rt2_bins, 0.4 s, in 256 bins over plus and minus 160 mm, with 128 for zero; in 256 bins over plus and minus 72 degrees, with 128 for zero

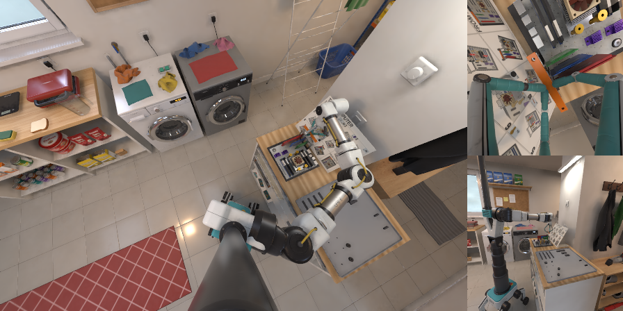R 701 -281 123, -2 1 -100, 24 97 1, 8, tips 0 -4 166, 18 11 167, -5 2 166. Base. Camera 37 12 1065, 33 14 -93, 37 -93 -1

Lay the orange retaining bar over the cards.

0 130 127 114 128 128 128 255 128 128 128 128 128 128 128 128 128 128 128 128
